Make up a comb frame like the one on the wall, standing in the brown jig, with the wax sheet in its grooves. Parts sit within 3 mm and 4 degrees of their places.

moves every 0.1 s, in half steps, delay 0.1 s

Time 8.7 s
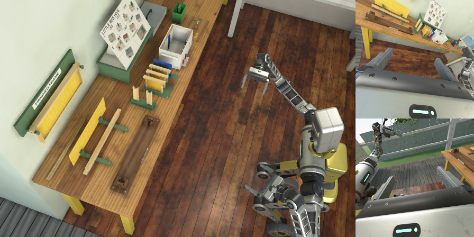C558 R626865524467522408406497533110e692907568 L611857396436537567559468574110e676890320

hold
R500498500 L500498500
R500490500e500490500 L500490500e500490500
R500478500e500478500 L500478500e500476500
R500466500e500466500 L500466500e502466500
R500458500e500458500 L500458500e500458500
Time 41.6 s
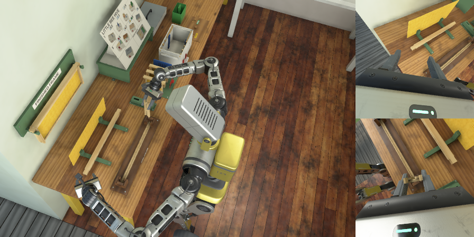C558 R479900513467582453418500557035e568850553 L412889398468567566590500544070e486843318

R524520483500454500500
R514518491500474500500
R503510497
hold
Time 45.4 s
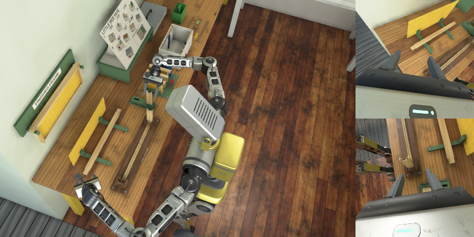C558 R482896533480580443405500532057e564850553 L412888398468567566590500544070e486843318

R501528585
R509542567
R511536541
R504518518
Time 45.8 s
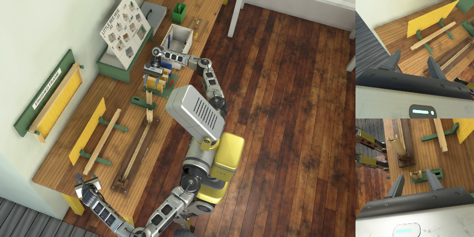C558 R482901551480578441405500531057e558853552 L412889398468567566590500544070e486843318

hold
R500502500
hold
hold
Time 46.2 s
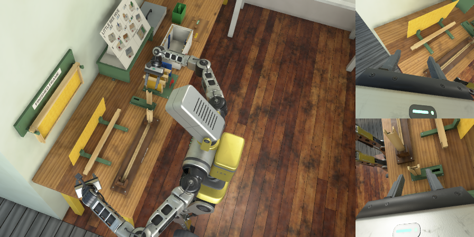C558 R483903554480579442405500531057e557853551 L412888398468567566590500544070e486843318

R496518489500502500497
R492536477e502506499
R492546471e500506500
R490544472e495514498
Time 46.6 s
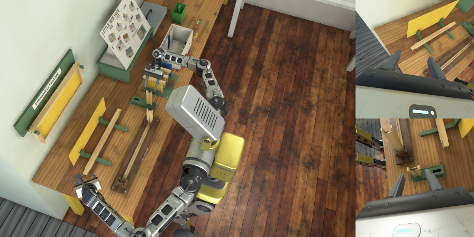C558 R482908551480579442405500532054e557854551 L412888398468567566590500544070e486843318

R490544474e494520496
R491540476e492516496
R496528482
R497512492
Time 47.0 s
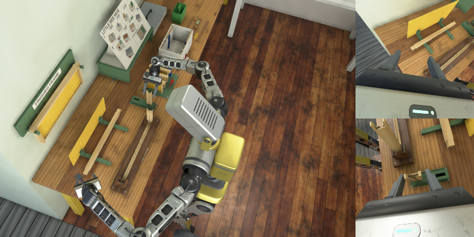C558 R480916546480579442405500532054e556857551 L412888398468567566590500544070e486843318

hold
R500500500
R500500500500500500460
R500500500500500500460
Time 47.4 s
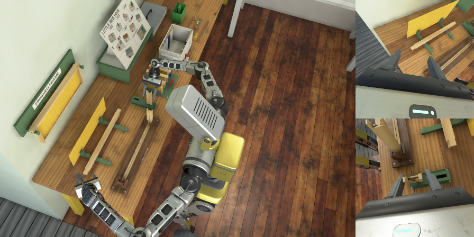C558 R480918545480579442405500532054e556858550 L412889398468567566590500544070e486843318

R500500500500500500460
hold
hold
hold
R500468500
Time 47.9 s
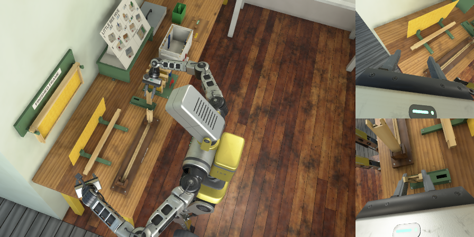C558 R480918545480579442405500532035e556858550 L412888398468567566590500544070e486843318

R499434498
R495414491
R485420478
R468446452
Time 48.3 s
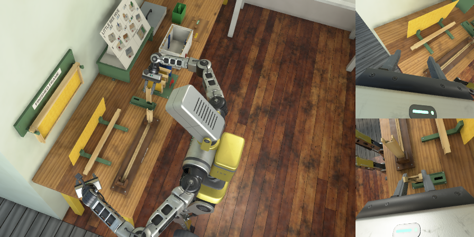C558 R479904543480579442405500532035e558854552 L412888398468567566590500544070e486843318

R449474425
R439492409
R438496406
R440500405e445500484
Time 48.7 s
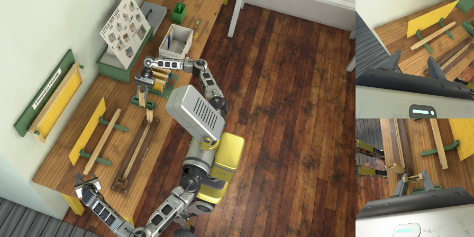C558 R469899527480579442405500532035e552853550 L412889398468567566590500544070e486843318

R442500404
R449500401
R459500398
R470500394
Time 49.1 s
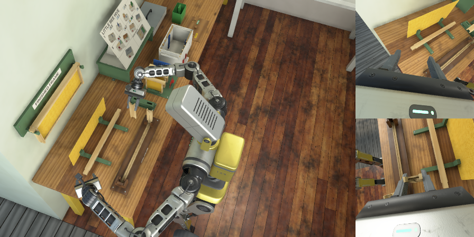C558 R457899506480579442405500532035e541853546 L412889398468567566590500544070e486843318

R478500393
R486500390
R489500389
R489500389e455494470
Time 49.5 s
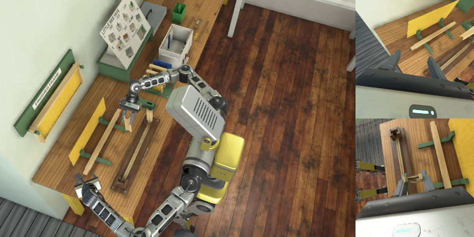C558 R453899483480579442405500532035e532854541 L412888398468567566590500544070e486843318

R487500390
R487500390
R490500391
R490498391
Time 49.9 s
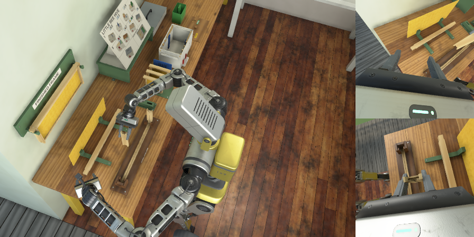C558 R450899456480579442405500532035e519854531 L412889398468567566590500544070e486843318

R489500389
R487500390
R487500390
R489500389
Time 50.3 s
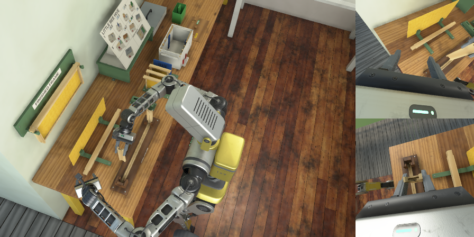C558 R448899435480579442405500532035e511853521 L412889398468567566590500544070e486843318

R493502392
R499510409e468496431
R506520430e482502451
R507518461e490502472
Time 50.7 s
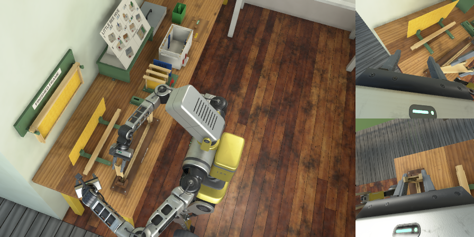C558 R448901413480579442405500532035e502853504 L412889398468567566590500544070e486843318

R505510485e496500489
R502502499e500502500
hold
hold
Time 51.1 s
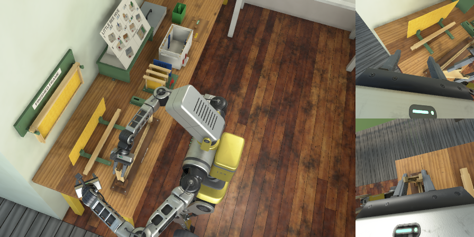C558 R449903410480579442405500532035e501853501 L412888398468567566590500544070e486843318

hold
R500510500
R501520502
R503528501
R500530500
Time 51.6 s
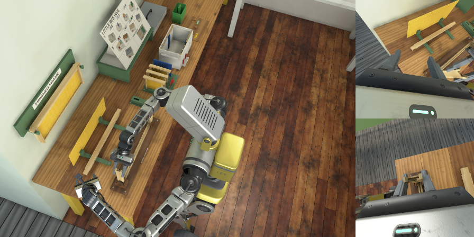C558 R449905410480579442405500532035e501855501 L412888398468567566590500544070e486843318

R500530500
R500530500
R500532500
R500528500
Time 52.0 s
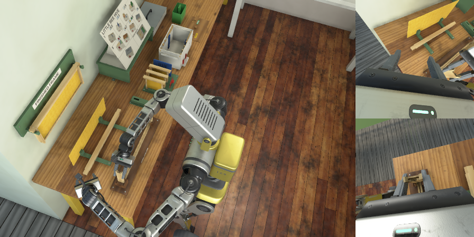C558 R449911410480579442405500532035e502858500 L412888398468567566590500544070e486843318

R500520500
R500510500
R500504500
hold
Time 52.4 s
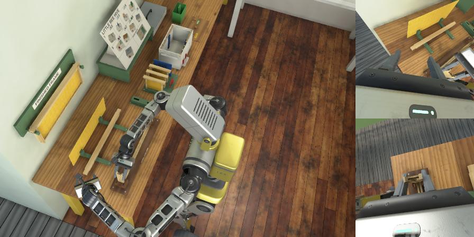C558 R449916410480579442405500532035e502860499 L412888398468567566590500544070e486843318

hold
R500502500500500500522
hold
hold
R500500500
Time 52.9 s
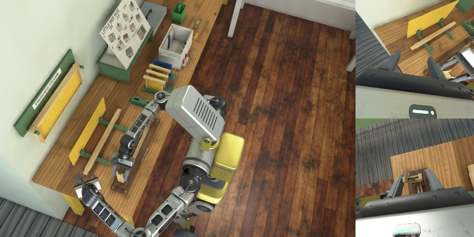C558 R449916410480579442405500532057e502861499 L412889398468567566590500544070e486843318

R501482504
R504450511
R504420522
R502410535
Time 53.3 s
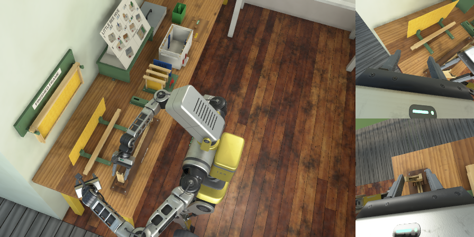C558 R449911411480579442405500532057e502858501 L412889398468567566590500544070e486843318

R497428556500502500497
R490460583500506500500
R483488600498506501497
R480502607498506501500
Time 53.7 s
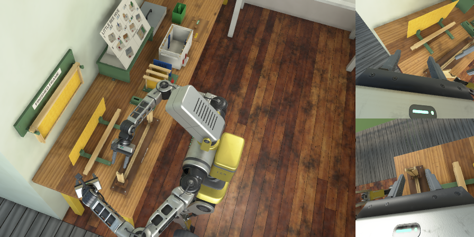C558 R448897423478579442406499534054e505851511 L412888398468567567590500544070e486843318

R480508607498506501497
R479508606498506501500
R479508606498506501500
R479508606498506501500
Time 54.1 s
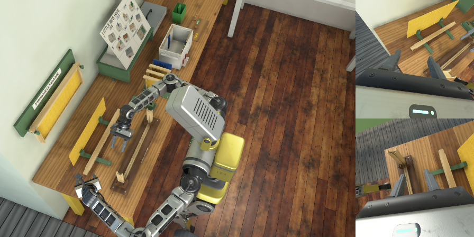C558 R443897449475577442408499539047e515854526 L412888398468567566590500544070e486843318

R479508606498506501495
R479508606500506500500
R479508606500506500500
R479508606498506501500
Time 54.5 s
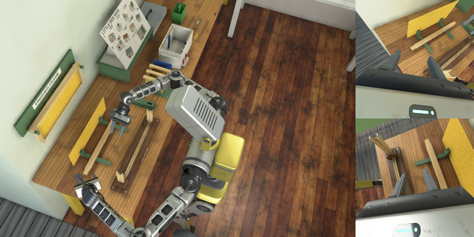C558 R439899469472577442410499543042e520855531 L412888398468567566590500544070e486843318

R480506607498508501500
R480508607498508501500
R481506599498506501497
R483506583500504500500
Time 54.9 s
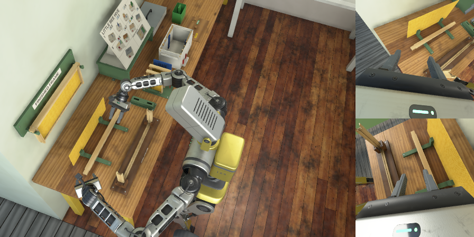C558 R435900492469576443412500547042e523857534 L412888398468567566590500544070e486843318

R486504556500504500500
R492500526
hold
R500500500
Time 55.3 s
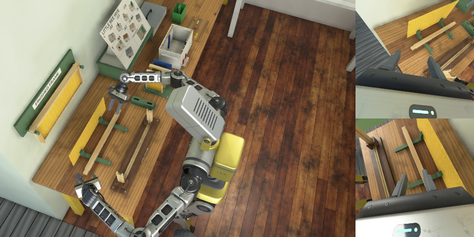C558 R432901505468575443413500550039e522857533 L412888398468567566590500544070e486843318

hold
hold
hold
B504500505
B517500519
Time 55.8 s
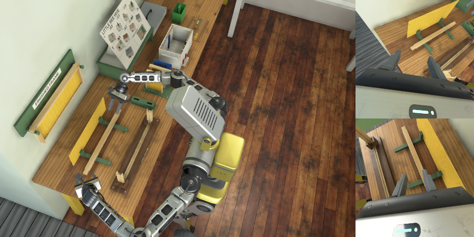C558 R432901504467575443413500550039e522857533 L412888398468567566590500544070e486843318

R497500497 L497502499 B533501536
L495504497 B544502549
B547502553
L501500498 B542502547
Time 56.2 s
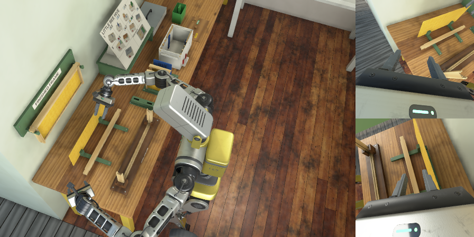C558 R406901490475575439407500538039e491857531 L400889382459567561583500556070e485843313

B529501532
B512500514
R505498503 L503496504
hold
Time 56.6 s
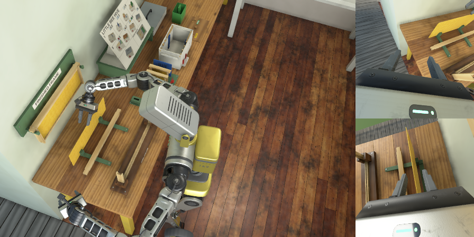C558 R394902483479576438405500532039e477857528 L395889375456567559580500560070e484843311

hold
hold
hold
hold
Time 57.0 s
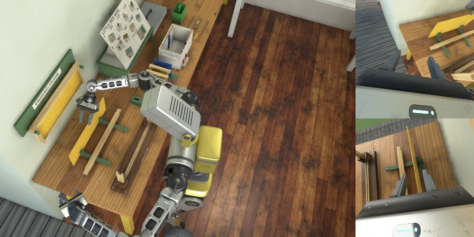C558 R395901484479575438405500532039e478857529 L395889376456567559580500560070e484843311

hold
R500504500500500500494
R500520500
R500538502
R500550500500500500494
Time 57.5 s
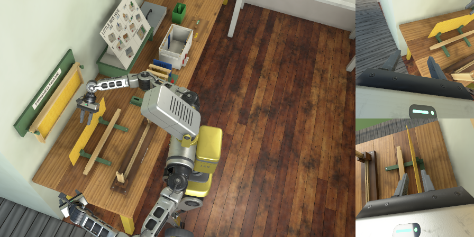C558 R395903484479575438405500532033e478858529 L395888376456567559580500560070e484843311

R502552500
R502550502500500500494
R500546502
R500530500
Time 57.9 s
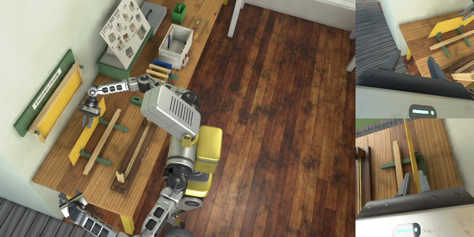C558 R395914484479575438405500532021e478863526 L395888376456567559580500560070e484843311

R500514500
hold
hold
R500500500500500500494
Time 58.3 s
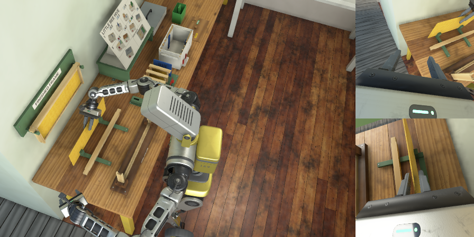C558 R395918484479575438405500532021e478864525 L395888376456567559580500560070e484843311

hold
R500500500500500500495
hold
R500500500500500500497
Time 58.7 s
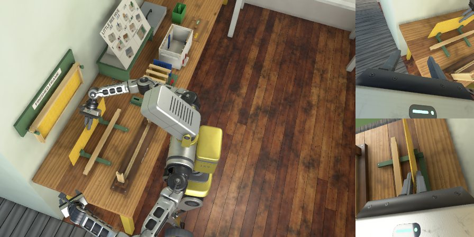C558 R395918484479575438405500532010e478864525 L395888376456567559580500560070e484843311

hold
R500500500500500500497
hold
hold
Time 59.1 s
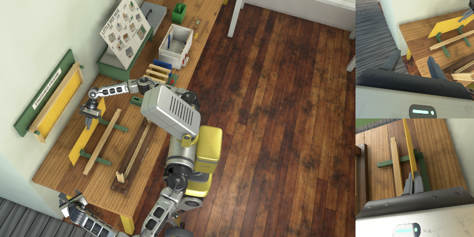C558 R395918484479575438405500532002e478864525 L395888376456567559580500560070e484843311

hold
hold
R502470500500500498504
R502440500
R508418497
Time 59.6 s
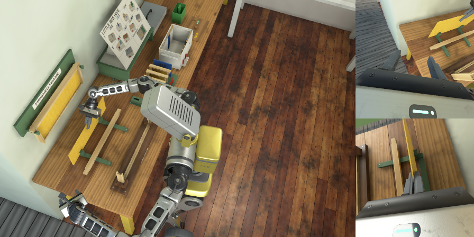C558 R395914484478576438405500533002e478864526 L395889376456567559580500560070e484843311

R517418493
R542424485
R569432477
R584438470
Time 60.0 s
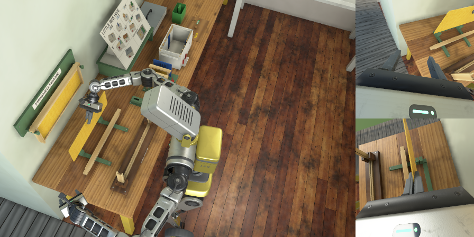C558 R402898482479576438405500532002e482857533 L395889376456567559580500560070e484843311

R588438470
R588440468
R588440468
R592446467e548470535
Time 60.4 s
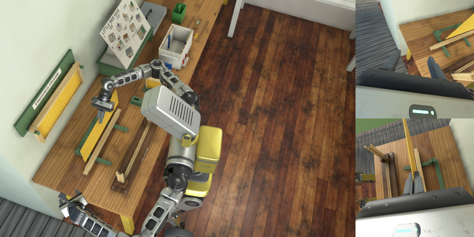C558 R420885475479576438405500533002e493851545 L395888376456567559580500560070e484843311

R594452467
R598464464
R600476464
R602486464
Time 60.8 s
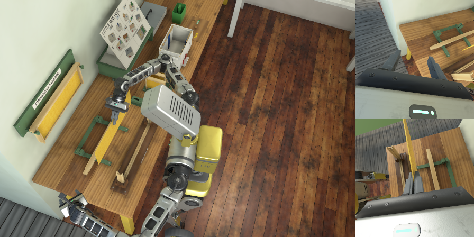C558 R444875467479576438405500533002e505846553 L395889376456567559580500560070e484843311

R602494464
R592504467
R575512474
R546512485
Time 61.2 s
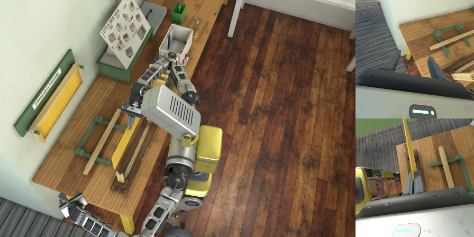C558 R462875461479575438405500533002e511845555 L395888376456567559580500560070e484843311

R519508493
hold
hold
hold
R500512500
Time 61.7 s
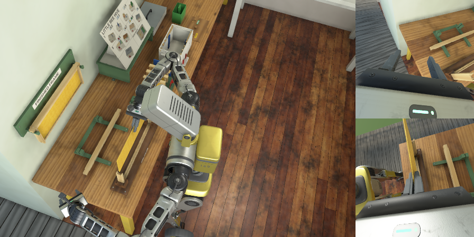C558 R466877460479575438405500532002e513845556 L395888376456567559580500560070e484843311

R500524500
R500532500
R500534500
R498534500e502502502
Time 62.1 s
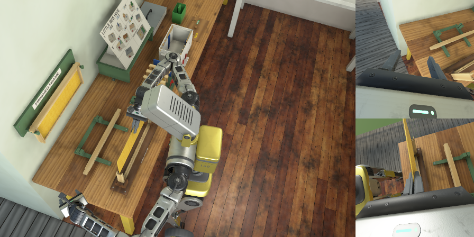C558 R466881460479575438405500532002e514847556 L395888376456567559580500560070e484843311

R498532502e502504500
R500528500
R504528499
R504528499
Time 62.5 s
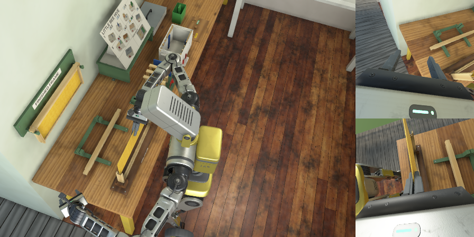C558 R465888460479575438405500532002e514849556 L395888376456567559580500560070e484843311

R504530499
R500534500
R498540500
R498550500
